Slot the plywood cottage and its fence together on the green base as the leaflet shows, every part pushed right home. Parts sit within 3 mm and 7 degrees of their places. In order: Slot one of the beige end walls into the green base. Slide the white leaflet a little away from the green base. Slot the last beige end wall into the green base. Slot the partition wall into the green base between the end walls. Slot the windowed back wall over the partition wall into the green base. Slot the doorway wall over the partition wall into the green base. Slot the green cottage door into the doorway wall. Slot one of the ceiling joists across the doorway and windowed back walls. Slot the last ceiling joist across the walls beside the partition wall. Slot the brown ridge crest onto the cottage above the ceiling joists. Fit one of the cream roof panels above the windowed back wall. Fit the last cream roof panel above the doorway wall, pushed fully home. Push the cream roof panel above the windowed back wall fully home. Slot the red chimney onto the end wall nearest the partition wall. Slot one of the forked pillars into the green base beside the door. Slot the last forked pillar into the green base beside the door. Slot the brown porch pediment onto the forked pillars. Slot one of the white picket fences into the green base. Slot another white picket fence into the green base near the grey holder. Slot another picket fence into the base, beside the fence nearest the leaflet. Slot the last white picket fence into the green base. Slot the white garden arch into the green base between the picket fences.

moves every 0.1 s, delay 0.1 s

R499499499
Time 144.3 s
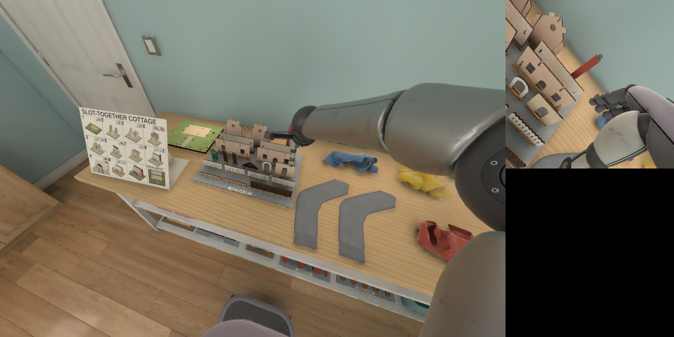C548 R533590355500600500529500596081t513490603i518589604m503590605r489590602e545514266 E517548

R499497499
R499490500e500491500
R499481500e500482500
R499472500e501475500
R499469499e501473499
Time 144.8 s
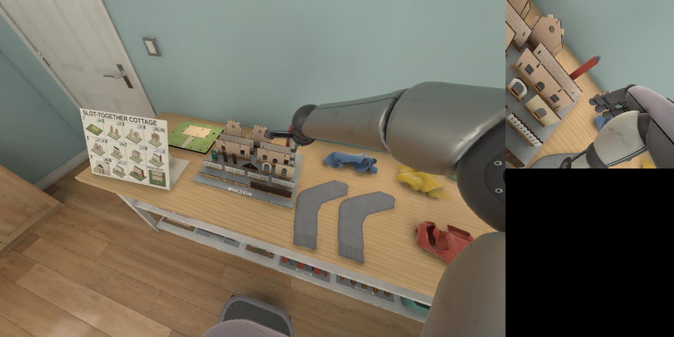C548 R533590355500600500529500596081t513490603i518589604m503590605r489590602e545514266 E517548

R500469499e501473499
R500472499e500474500
R499473500e500474500
R499476500e499475501
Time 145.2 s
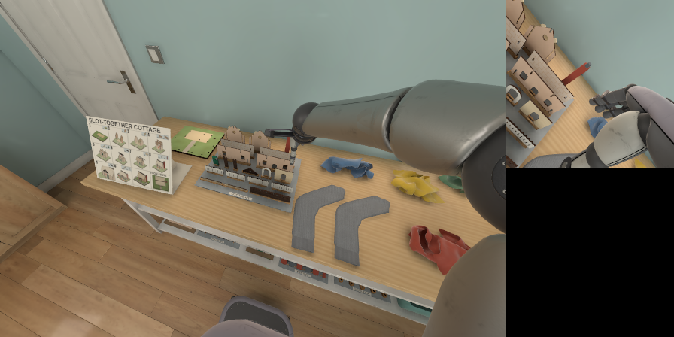C548 R533588355500600500529500596081t513490603i518589604m503590605r489590602e546514266 E517548

R499481500e498476502
R499489499e498484502
hold
hold
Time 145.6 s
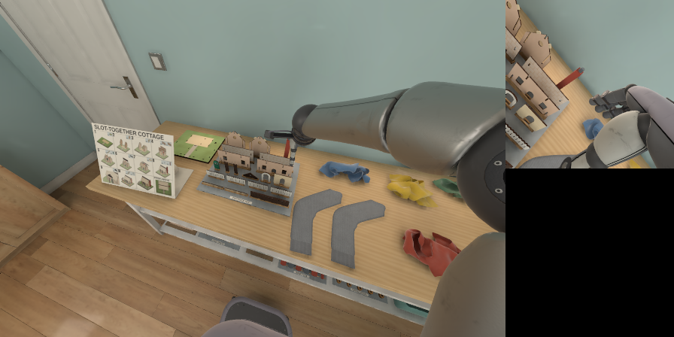C547 R533590355500600500529500596081t513490603i518589604m503590605r489590602e545514266 E517548

R500499500
hold
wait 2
B501500502
B502502508
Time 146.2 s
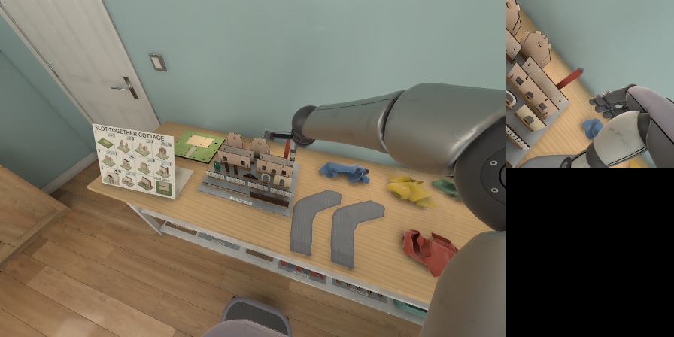C548 R533590355500600500529500596081t513490603i518589604m503590605r489590602e545514266 E517548

B504504516
B505506525
B507507533
B509509540
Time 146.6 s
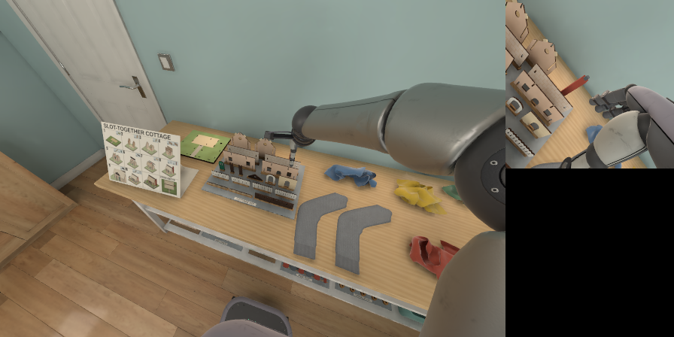C547 R533590355500600500529500596081t513490603i518589604m503590605r489590602e545514267 E517548

B511510547
B512512553
B514514559
B515515565
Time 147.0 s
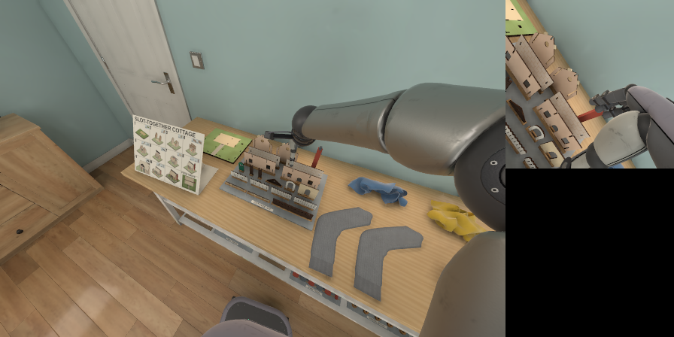C547 R533590355500600500529500596081t513490603i518589604m503590605r489590602e545514266 E517548

B516516570
B516517574
B517518578
B517519580
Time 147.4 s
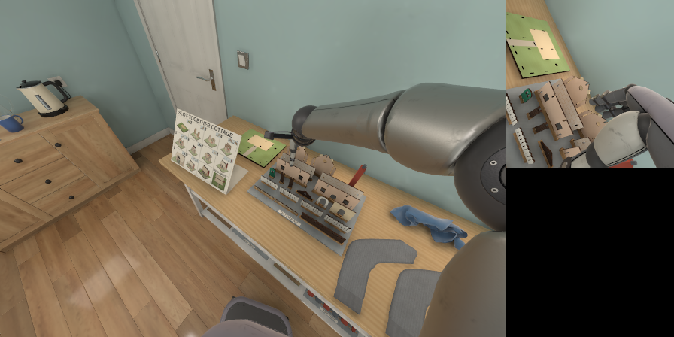C548 R533590355500600500529500596081t513490603i518589604m503590605r489590602e545514266 E517548

B518519582
B518519583
B519519583
B518520582
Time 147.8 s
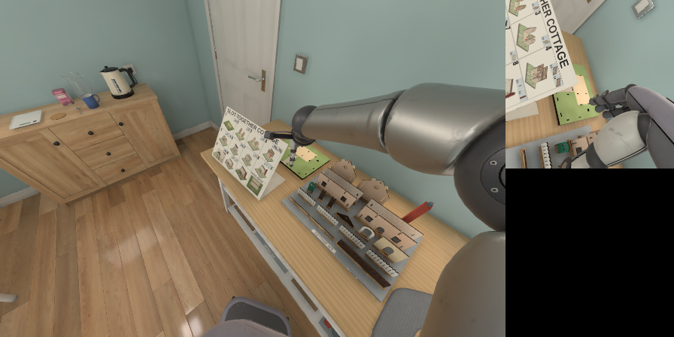C548 R533590355500600500529500596081t513490603i518589604m503590605r489590602e545514266 E517548

B518519581
B517518579
B517517575
B516517571
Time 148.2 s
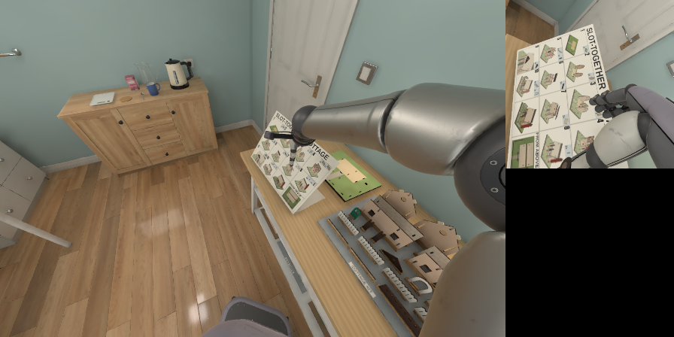C548 R533590355500600500529500596081t513490603i518589604m503590605r489590602e545514266 E517548

B515516567
B514514562
B513512556
B511511550
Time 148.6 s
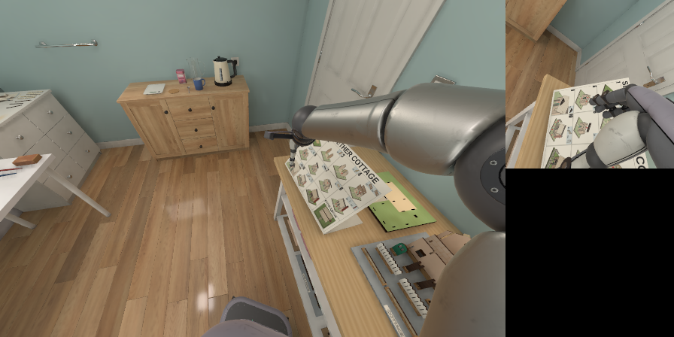C548 R533590355500600500529500596081t513490603i518589604m503590605r489590602e545514266 E517548

B509510543
B508508535
B507506527
B505504520
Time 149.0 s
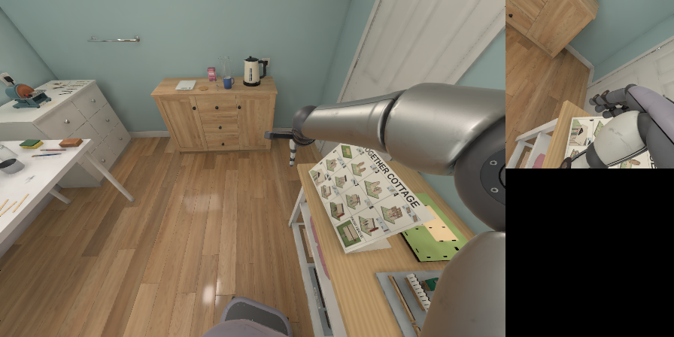C548 R533590355500600500529500596081t513490603i518589604m503590605r489590602e545514266 E517548

B503503512
B502500507
B506495513
B514488529
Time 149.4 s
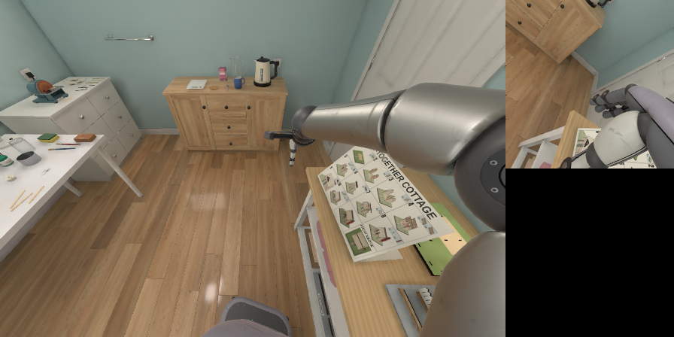C548 R533590355500600500529500596081t513490603i518589604m503590605r489590602e545514266 E517548

B524482546
B530478557
B533477562
B532477561
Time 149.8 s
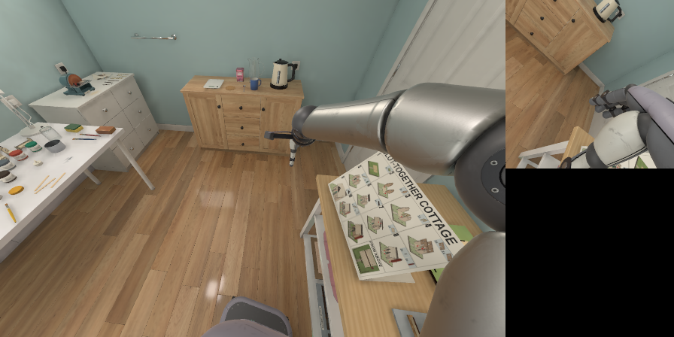C547 R533590355500600500529500596081t513490603i518589604m503590605r489590602e545514267 E517548

B527480553
B520485540
B511492522
hold
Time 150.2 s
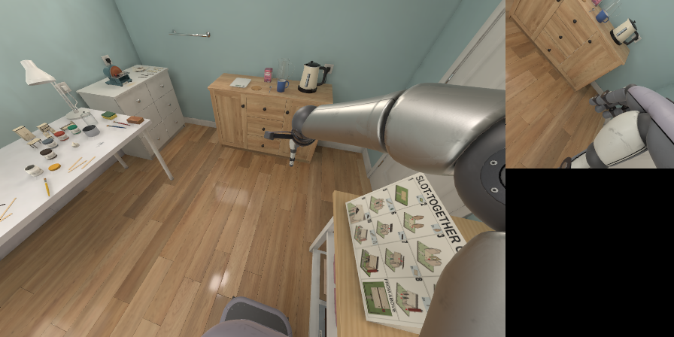C548 R533590354500600500529500596081t513490603i518589604m503590605r489590602e544514265 E517548

hold
hold
hold
hold
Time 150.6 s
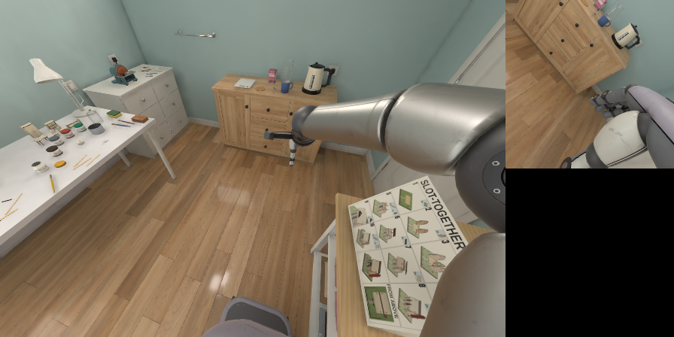C547 R533590355500600500529500596081t513490603i518589604m503590605r489590602e546514267 E517548

hold
hold
hold
E498500
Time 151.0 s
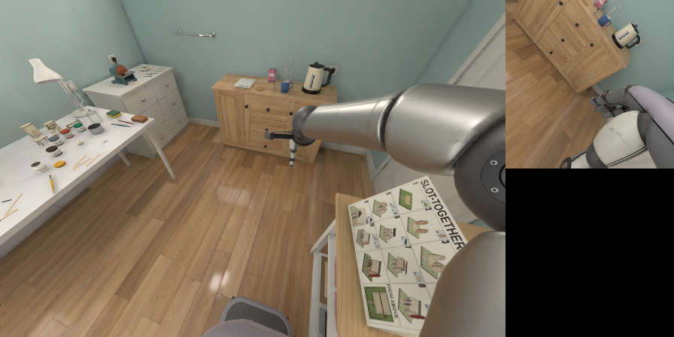C548 R533590355500600500529500596081t513490603i518589604m503590605r489590602e545514266 E517548

E486499
E463497
E433494
E403492
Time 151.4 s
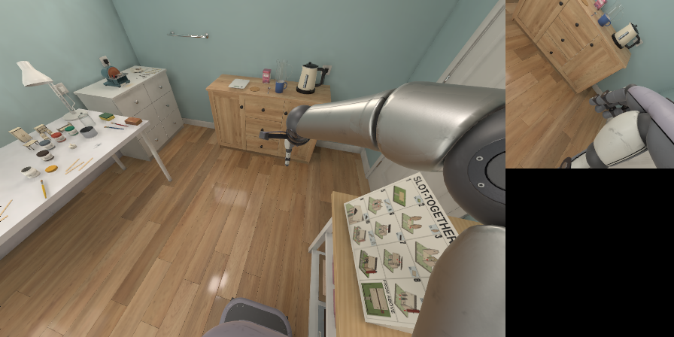C547 R527590356500600500523500597081t513490603i518589604m503590605r489590602e543514269 E514547

E376490
E356488
E343487
E338487
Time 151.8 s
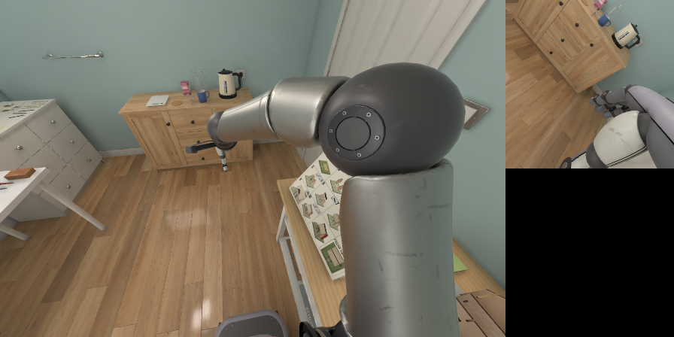C545 R466591354500600500476500597081t513490603i518589604m503590605r489590602e521515284 E486545

E342487
E354488
E374489
E401492
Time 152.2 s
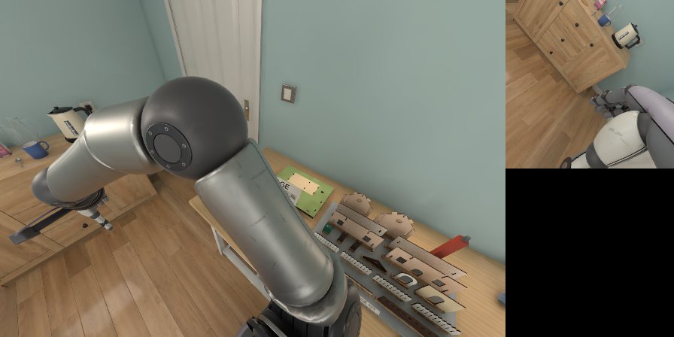C542 R396592304500600500420500560081t513490603i518589604m503590605r489590602e483516285 E447542

E433494
hold
hold
hold
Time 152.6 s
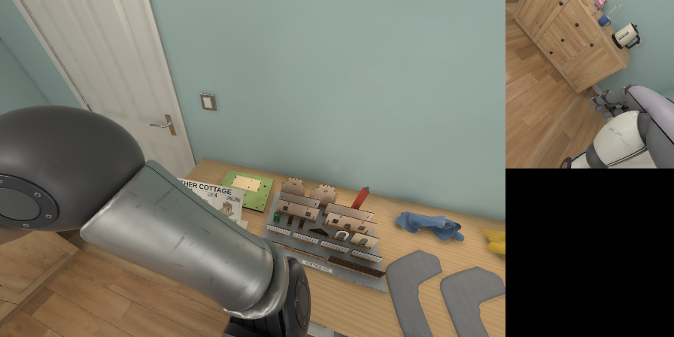C540 R377593263500600500404500528081t513490603i518589604m503590605r489590602e465517275 E426540

hold
hold
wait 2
Re499501506
Re497505518
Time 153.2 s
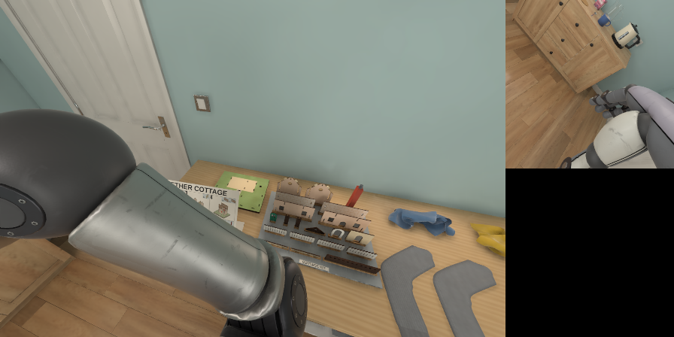C540 R376593260500600500404500526081t513490603i518589604m503590605r489590602e464517274 E425540

R501500499e494510530
Re492515538
Re491519541
Re490523541
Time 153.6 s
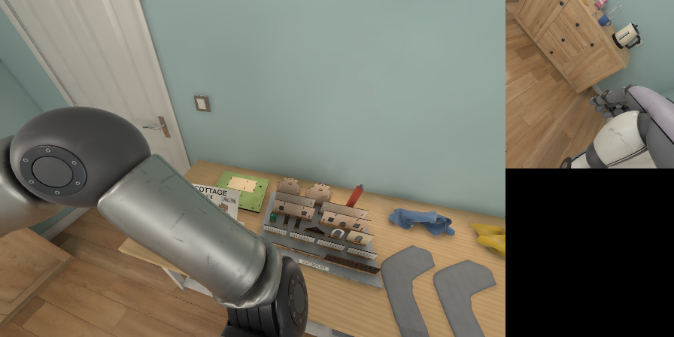C540 R377593260500600500404500526081t513490603i518589604m503590605r489590602e463519282 E425540

Re489527539
Re488531537
Re488535534
Re488538530
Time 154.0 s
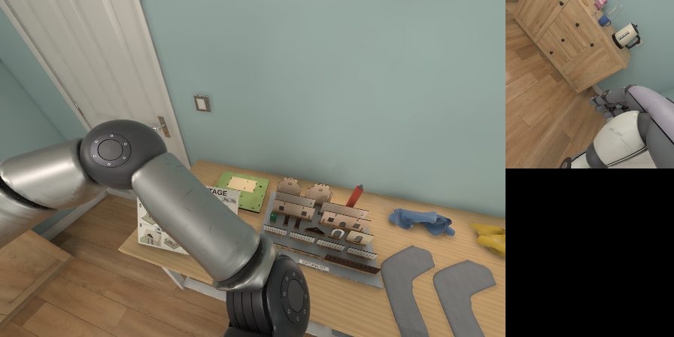C540 R377593260500600500404500526081t513490603i518589604m503590605r489590602e459528296 E425540

Re488540526
R500499499e488542523
Re488543519
Re488544514
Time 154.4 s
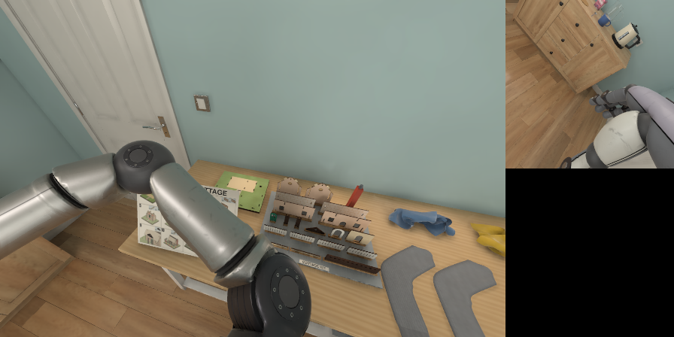C540 R376593260500600500404500526081t513490603i518589604m503590605r489590602e455541305 E425540

R501498502500502500500e491537510
R504494505500506500500e496521506
R508492510500510500500
R514494515500512500500
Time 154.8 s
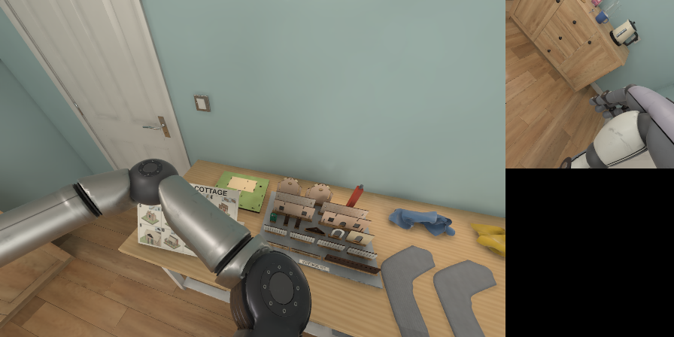C540 R377592261500600500405500530081t513490603i518589604m503590605r489590602e452554309 E425540

R519498521500514500500
R525502528500515500500
R529505533500515500500e521502523
R534507537501515500500e526505527
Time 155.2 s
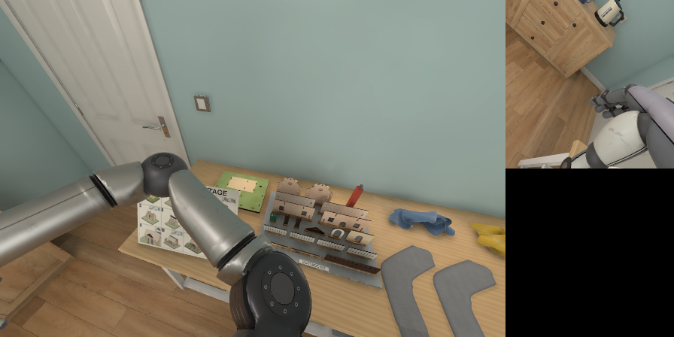C540 R383592270500600499411500546081t513490603i518589604m503590605r489590602e456553314 E425540

R539509540501516500500e531507530
R543511543500516500500e537508531
R546511545500516500500e542509531
R548511546500516499500e545511529
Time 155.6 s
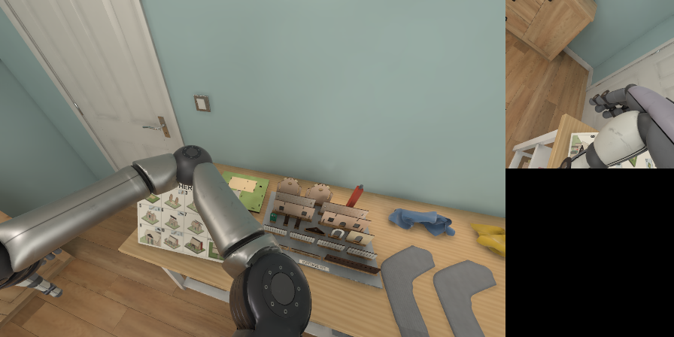C540 R397595284499600500421499561081t513490603i518589604m503590605r489590602e466555324 E425540

R549511546500515499500e549513527
R549511545500515499500e552513524
R549511544501514499500e554517521
R549510544501514499500
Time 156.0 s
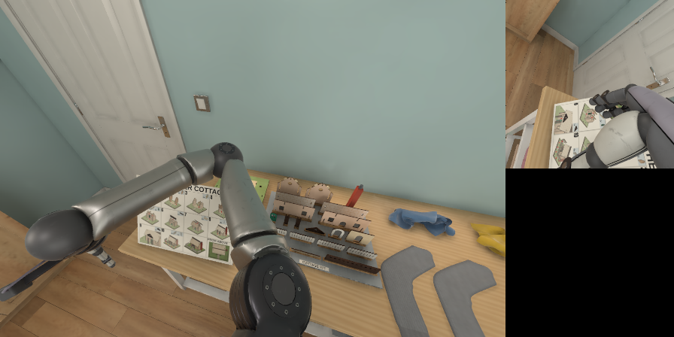C540 R413599300499600499433500575081t513490603i518589604m503590605r489590602e482559334 E425540

R550510544500514499500
R550509543500513500500
R551509543500513500500
R551509542501512500500
